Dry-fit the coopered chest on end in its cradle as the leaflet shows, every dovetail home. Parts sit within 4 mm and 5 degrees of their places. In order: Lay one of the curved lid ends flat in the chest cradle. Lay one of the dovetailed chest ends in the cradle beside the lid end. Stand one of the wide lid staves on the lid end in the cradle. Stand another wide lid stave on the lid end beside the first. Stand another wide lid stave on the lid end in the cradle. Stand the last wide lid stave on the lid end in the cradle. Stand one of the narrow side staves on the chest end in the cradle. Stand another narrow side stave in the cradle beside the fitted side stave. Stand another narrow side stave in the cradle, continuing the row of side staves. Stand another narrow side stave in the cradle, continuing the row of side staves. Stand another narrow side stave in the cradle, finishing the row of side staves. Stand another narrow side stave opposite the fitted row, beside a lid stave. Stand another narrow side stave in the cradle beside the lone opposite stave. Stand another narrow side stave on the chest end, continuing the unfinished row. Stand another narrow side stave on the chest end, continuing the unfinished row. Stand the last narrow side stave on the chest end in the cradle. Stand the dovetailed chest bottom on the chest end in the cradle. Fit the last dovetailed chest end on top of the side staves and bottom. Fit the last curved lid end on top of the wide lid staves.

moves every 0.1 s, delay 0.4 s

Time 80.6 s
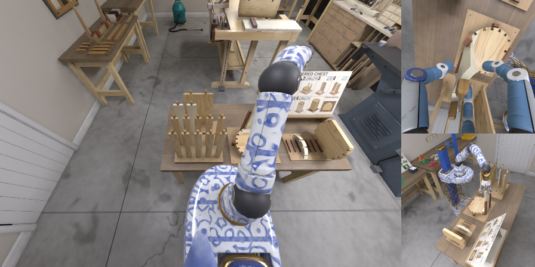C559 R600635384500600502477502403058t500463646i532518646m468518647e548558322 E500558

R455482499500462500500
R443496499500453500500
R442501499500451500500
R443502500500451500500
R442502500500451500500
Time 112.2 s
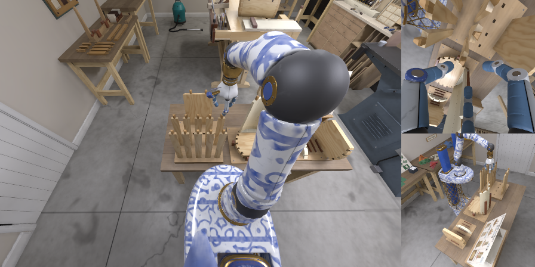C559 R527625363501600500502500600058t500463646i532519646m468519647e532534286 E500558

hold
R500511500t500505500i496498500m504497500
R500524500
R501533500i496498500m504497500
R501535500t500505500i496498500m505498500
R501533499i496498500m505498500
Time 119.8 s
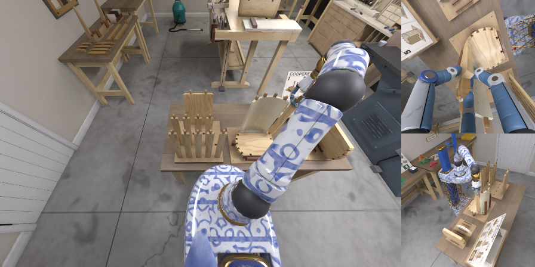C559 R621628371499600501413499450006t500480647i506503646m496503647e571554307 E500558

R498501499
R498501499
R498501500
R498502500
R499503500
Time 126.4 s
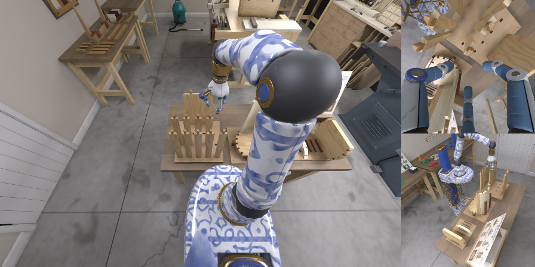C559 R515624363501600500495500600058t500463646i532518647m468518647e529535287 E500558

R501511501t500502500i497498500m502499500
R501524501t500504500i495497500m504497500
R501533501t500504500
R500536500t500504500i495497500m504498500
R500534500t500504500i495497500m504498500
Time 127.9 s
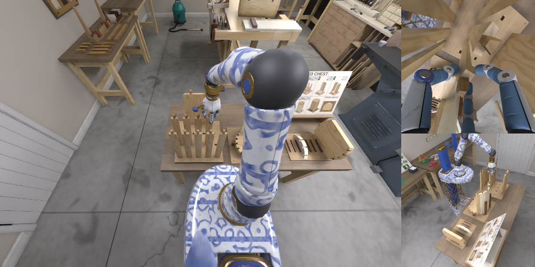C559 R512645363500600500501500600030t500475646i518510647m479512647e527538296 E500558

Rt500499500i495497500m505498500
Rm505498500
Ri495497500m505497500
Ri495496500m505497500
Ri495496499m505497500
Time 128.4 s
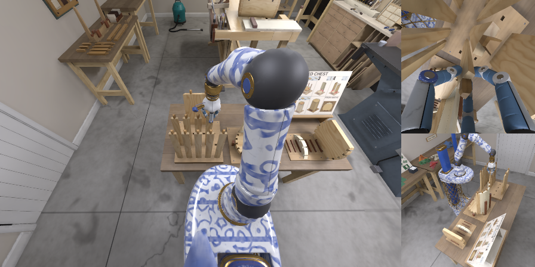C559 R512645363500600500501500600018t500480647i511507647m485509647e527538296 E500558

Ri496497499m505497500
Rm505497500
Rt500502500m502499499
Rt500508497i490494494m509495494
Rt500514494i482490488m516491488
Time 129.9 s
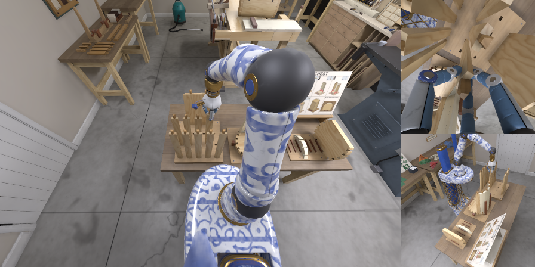C559 R512639363500600500501500600006t500479646i504502647m494503646e527537293 E500558

R500494500
R500497500
hold
hold
R504499500499498500500
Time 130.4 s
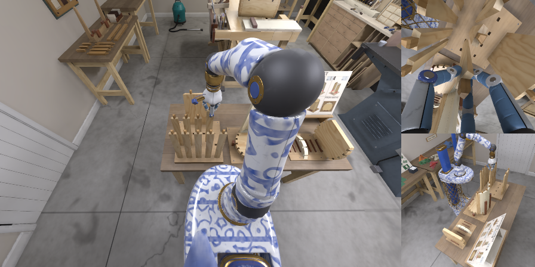C559 R512632363500600500501500600006t500479646i504502647m494503646e528536290 E500558

R509497500500495500500
R517495499500490500500
R526493498500484500500
R537492498500477501500
R546491498500472501500
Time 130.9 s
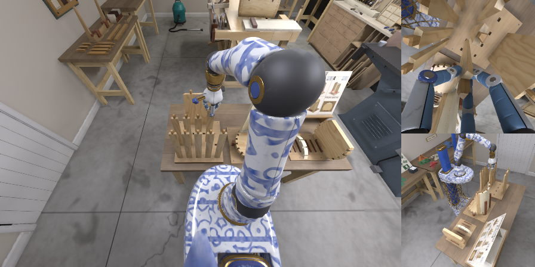C559 R514632363500600500498500600006t500479646i504502647m494503646e529535290 E500558

R555490498500467500500
R560490498501464500500
R564493498501462500500
R565495498501462500500
R565497498500464500500
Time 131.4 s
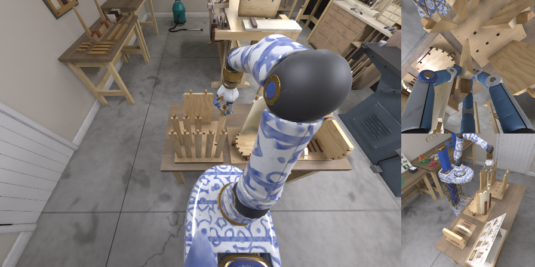C559 R534628362499600500456500590006t500479646i504502647m494503646e534534286 E500558

R566498498500466499500
R566499498501468499500
R566500498501470500500
R565500499501472500500
R564500499501473499500
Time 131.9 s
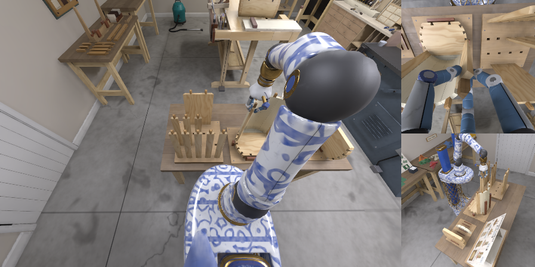C559 R568625360498600499410499544006t500479646i504502647m494503646e543535288 E500558

R561499501501476499500
R556499503501479499500
R548500505501484499500
R540500506501488499500
R529501507501492499500
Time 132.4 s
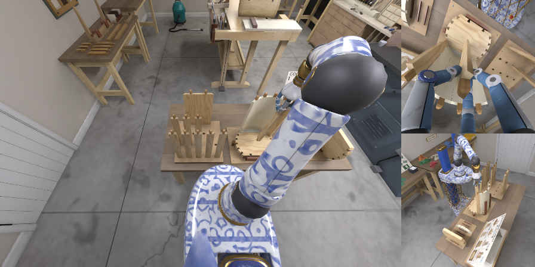C559 R605625358497600499400497492006t500479646i504502647m494503646e557541295 E500558

R521502507500496499500
R513502506
R508503504
R504503502501500500500
R502503501
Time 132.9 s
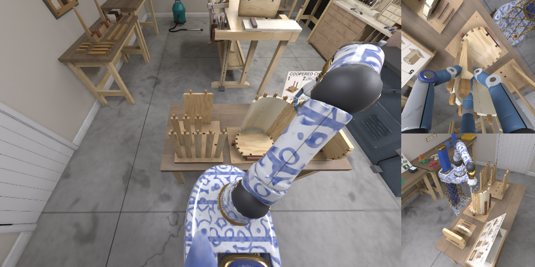C559 R622626361498600499403498476006t500479646i504502647m494503646e569549301 E500558

R501503500
R500502500
hold
R499500500
hold
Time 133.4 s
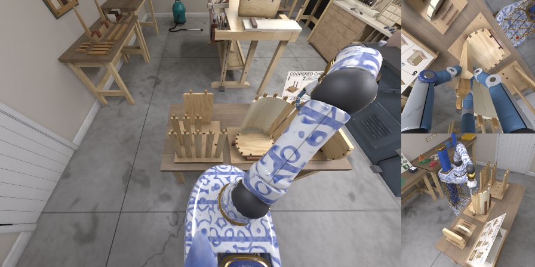C559 R624627362498600500403498476006t500479646i504502647m494503646e571551303 E500558

hold
hold
R499500500
R498501501
R497502501
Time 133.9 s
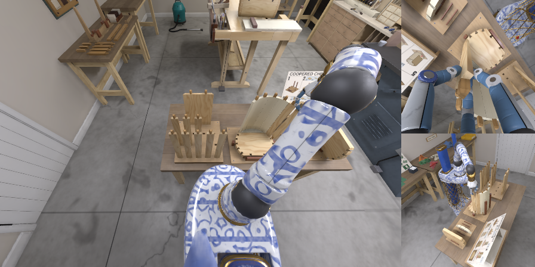C559 R624628362498600500403498476006t500479646i504502647m494503646e571551303 E500558

R498502501
R498501501
R499502501
R500502500
hold
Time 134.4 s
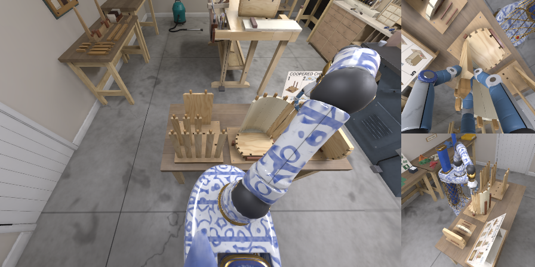C559 R623628362498600500403498476006t500479646i504502647m494503646e570551303 E500558

hold
hold
hold
R500501500
R500502500
R500503500
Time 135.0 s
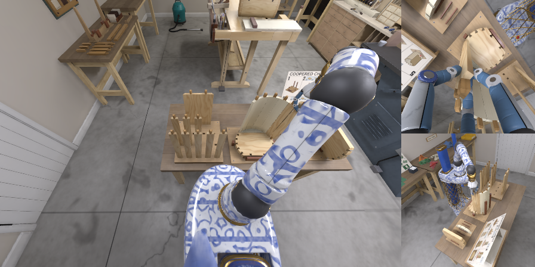C559 R623629362498600500403498476006t500479646i504502647m494503646e570551303 E500558

R500503500
R500504500
R499505500
R499507500
R499508501
R499509501
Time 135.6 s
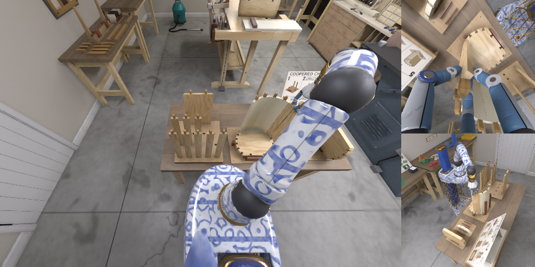C559 R623631362498600500403498476006t500479646i504502647m494503646e571551303 E500558

R498510501
R498510501
R499509501
hold
hold
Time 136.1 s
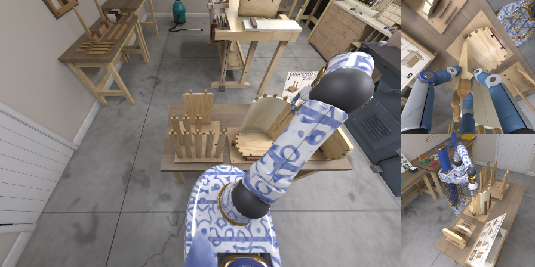C559 R623635363498600500403498476006t500479646i504502647m494503646e571552304 E500558

hold
R500502500t500513494i483490487m516492489
Rt500502498i501500496m500501497
Rt500489500i521512500m481511500
Rt500484501i527515500m475515501
Rt500483501i527515501m476513502
Rt500491501i515509501m486508501
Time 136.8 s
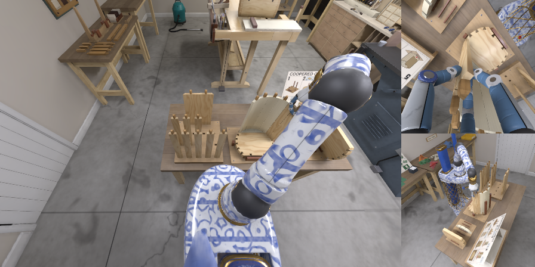C559 R622637363498600500403498476007t500479646i505503646m493504646e571552304 E500558

Rt500498500
Ri501501500
R500499500
hold
R500499500
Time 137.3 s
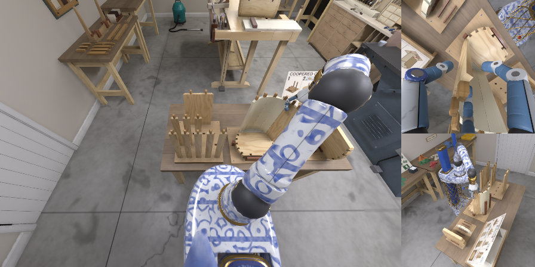C559 R622637363498600500403498476058t500462647i532519647m468518647e571552304 E500558

hold
R500492500
R500480500
R498464499
R495449499500501500500e490491495
R479453499500508500500
R453475499499519500500
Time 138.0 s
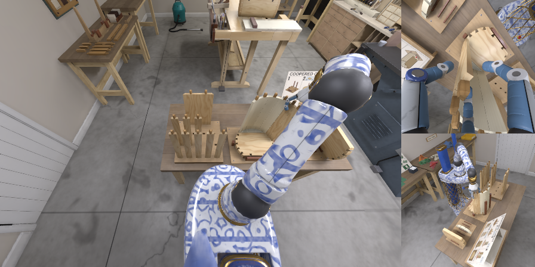C559 R622635363498600500403498476058t500463647i532519646m468519647e570551304 E500558

R434494499499527500500
R429501499499529500500
R429502498499530501500
R429502498499530501500
R429502498499530501500
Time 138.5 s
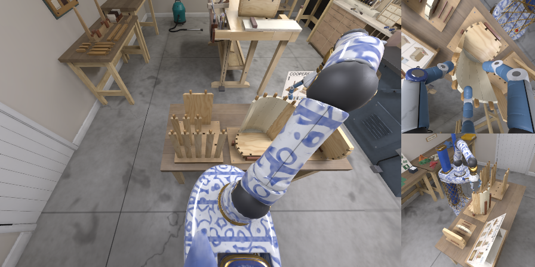C559 R609617363499600500400499494058t500463647i532519646m468519647e558542298 E500558

R429502498499530501500
R429503498499529501500
R429503498499529501500
R429502499499529500500
R429502499499530500500
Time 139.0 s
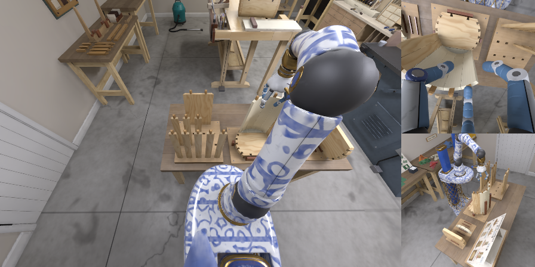C559 R572618363499600501412499547058t500463647i532519646m468519647e542535288 E500558

R429503499499530501500
R429503498499530501500
R431506499500529500500
R433510499500529500500
R443513499500525501500
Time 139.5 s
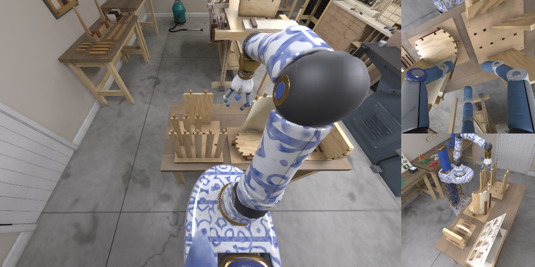C559 R534619363500600500448500585058t500463647i532519646m468519647e533533284 E500558

R458513499500519501500
R475509499500512501500
R490504500
hold
hold
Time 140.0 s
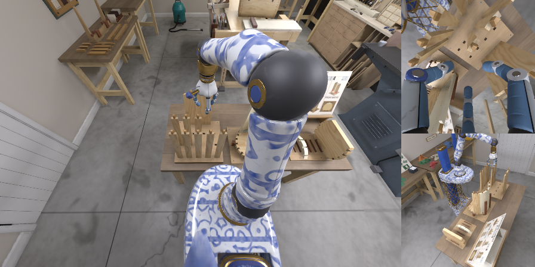C559 R499624363501600500497500600058t500463647i532519646m468519647e525536290 E500558

R500500500500500500500
R500500500
hold
R501506500t500505500i496497500m504497500
R500517500
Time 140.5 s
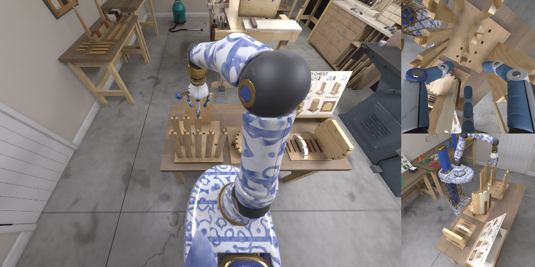C559 R496625363500600500502500600058t500463647i532519646m468519647e524536291 E500558

R500528500t500505500m504497500
R500535500t500505500i496498500m505498500
R500536500t500505500i496498500m505498500
R500532500t500505500m505498500
R500521500t500505500i496498500m504497500
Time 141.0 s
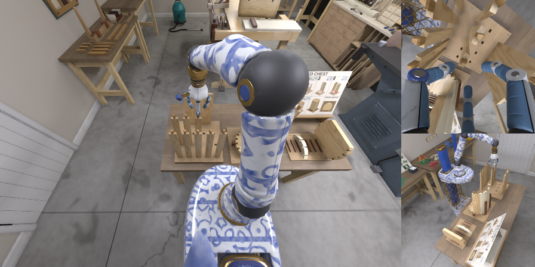C559 R496630363500600500502500600050t500467647i529517646m471516647e523537293 E500558

R501509500t500505500i496498500m504497500
Rt500505500i496498500m504497500
R500500500t500505500i496498500m505498500
Rt500505500i496498500m505498500
Rt500505500i496498500m505498500
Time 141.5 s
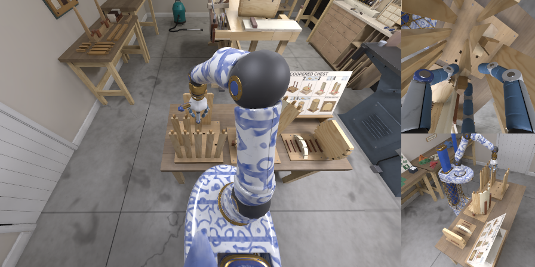C559 R496645363500600500501500600037t500475647i524514646m477513647e522540298 E500558

Rt500505500i496498500m505497500
Rt500500499i496497500m505497500
Rt500499500m502498500
Ri496497500m500499499
Ri496498500
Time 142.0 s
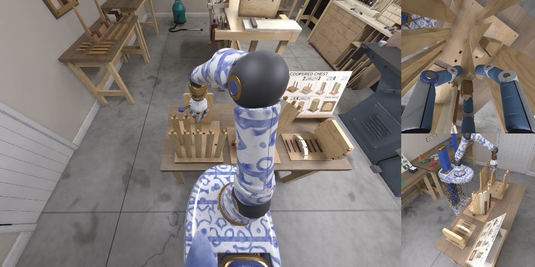C559 R496646363500600500501500600024t500481647i518511646m483510647e522540298 E500558

Ri496498500
Ri496497500
Ri496497500
Ri495497500
Ri495497499
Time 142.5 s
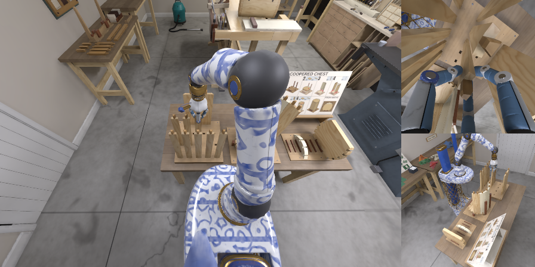C559 R496645363500600500501500600019t500480647i513508647m485509646e522540298 E500558

Ri495496499
Ri495496499
Rt500506498i495496497m504498498
Rt500512495i488492492m512493494
R500497500t500518491i482488485m518490489
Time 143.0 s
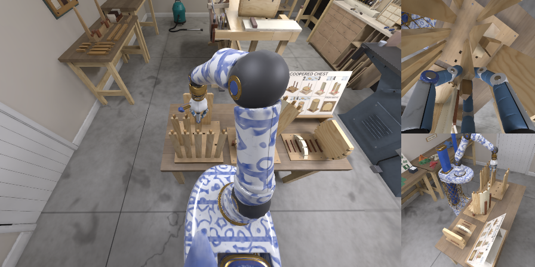C559 R496645363500600500501500600016t500480647i508506647m485509646e522540298 E500558

R500493500t500518491i483487486m516490490
R500489500m514491491
R500486500
R500483500
R500483500
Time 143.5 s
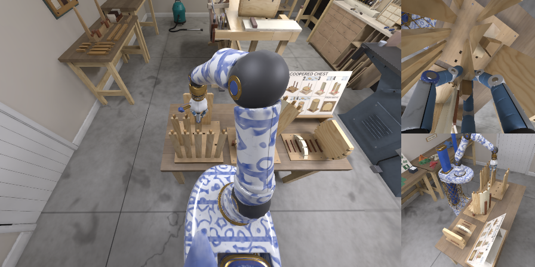C559 R496645363500600500501500600007t500482646i503505645m491506643e522540298 E500558

R500484500
R500485500
R500488500
R501492500
R501495500
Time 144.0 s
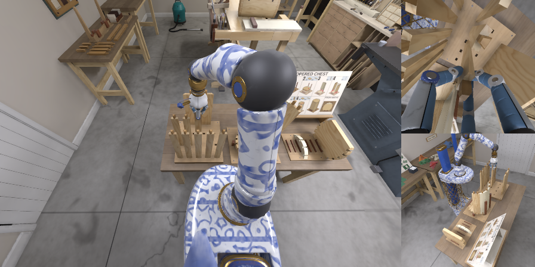C559 R496637363500600500501500600007t500482646i502505645m492506643e523538294 E500558

R500497500
hold
hold
hold
R504499500500499500500
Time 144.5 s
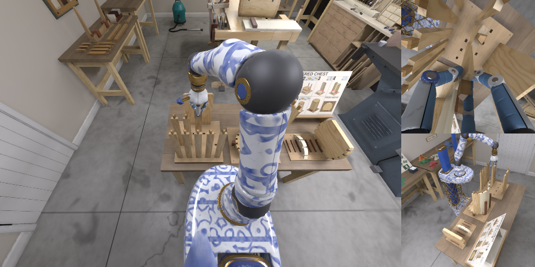C559 R496632363500600500502500600007t500482646i503505645m492506643e523537293 E500558

R508499500500496500500
R516497499500493500500
R524496499500489500500
R535494499500484500500
R544493499500480499500
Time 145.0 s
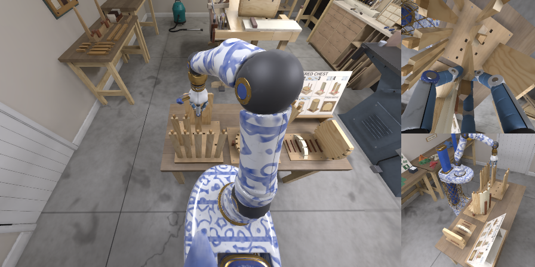C559 R497632363500600500500500600007t500482646i503505645m492506643e524537293 E500558

R552492498500477499500
R557491498500475499500
R560492498499473499500
R561493499499472498500
R562494499500472498500
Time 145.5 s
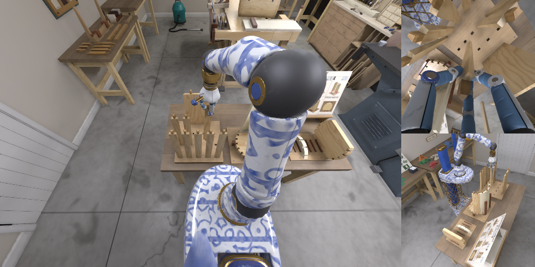C559 R514630362501600500473500596007t500482646i503505645m492506643e530534288 E500558

R562496498500473499500
R562497497500474499500
R562498496500476498500
R562499495500477498500
R562500493500478499500
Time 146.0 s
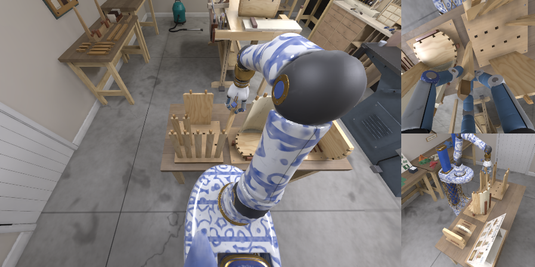C559 R546626361502600500431501572007t500482646i503505645m492506643e538534285 E500558

R562500492500480499500
R562499491500482498500
R561500491500483498500
R558500492500483499500
R553499495500486499500
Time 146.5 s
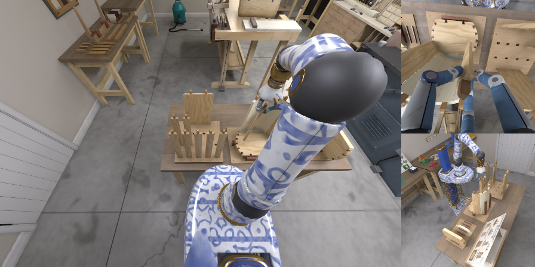C559 R579626357502600500407502538006t500482646i502505645m492506643e546535287 E500558

R548499497500488498500
R540500499500491498500
R533500500500494499500
R524500501
R517501501
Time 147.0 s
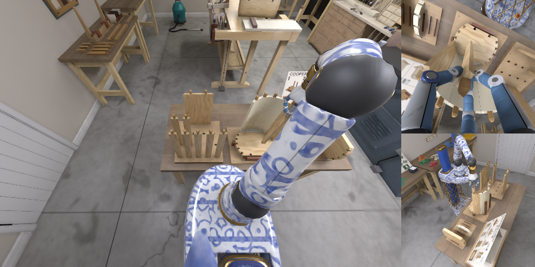C559 R610625352503600501401503510006t500482646i502505645m492506643e558540293 E500558

R510502500
R506503500
R503503500
R502503500
R501503500
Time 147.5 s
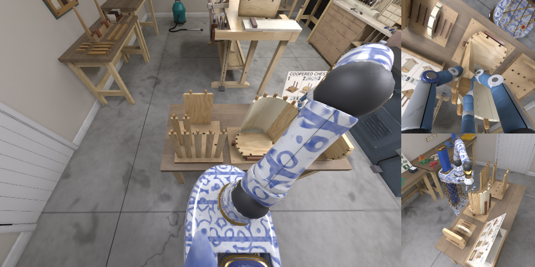C559 R624626352504600500400504502006t500482646i502505645m492506643e565544296 E500558

R500502500
hold
hold
hold
R500501501
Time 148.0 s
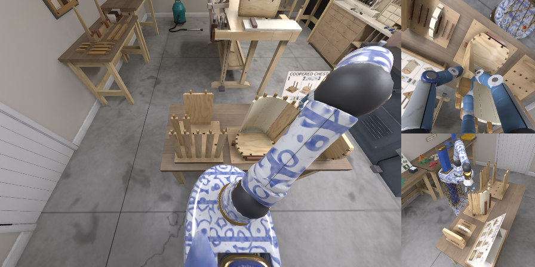C559 R625628352504600501400504502006t500482646i502505645m492506643e565545297 E500558

hold
R499501502500499500500
R499500503
R499500503
R499500502
R499500501
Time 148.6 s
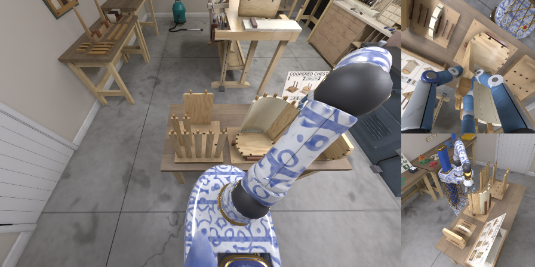C559 R625628352504600501400504502006t500482646i502505645m492506643e566545297 E500558

hold
hold
R500500500
R500500501
R500501501
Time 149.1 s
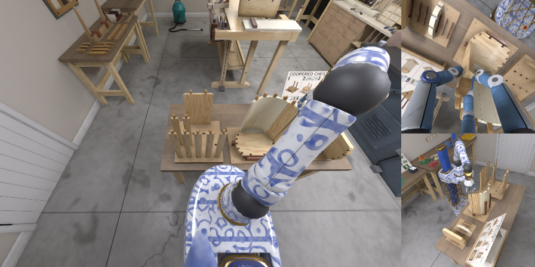C559 R625629354504600501400504502006t500482646i502505645m492506643e566545297 E500558

hold
R500502500
R500503500
R500504500
R500505500
R500507500
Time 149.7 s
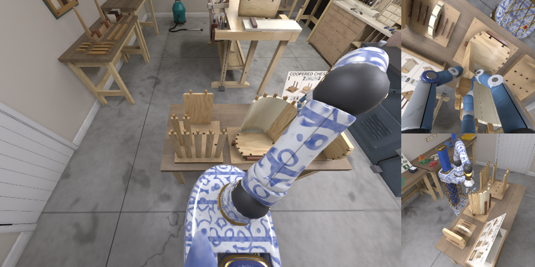C559 R625629354504600501400504502006t500482646i502505645m492506643e566545298 E500558

R499508500
R498509500
R497510500
R498509500
R498508501
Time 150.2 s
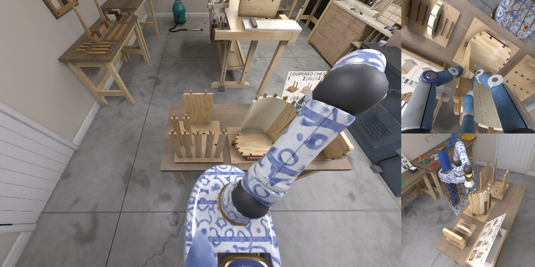C559 R625633354504600501400504502006t500482646i502505645m492506643e566546298 E500558

R499506500
hold
hold
hold
hold
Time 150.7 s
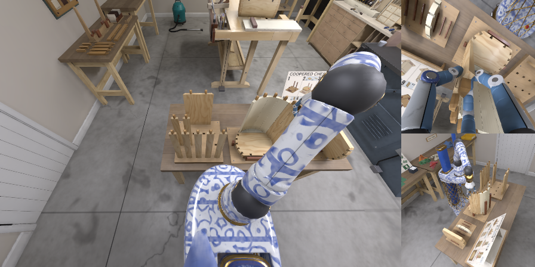C559 R624636354505600501400505502006t500482646i502505644m492506643e566546299 E500558

hold
hold
Rt500514493i489490490m510493493
Rt500501497i505499498m497501499
Rt500486500i523510502m482510503
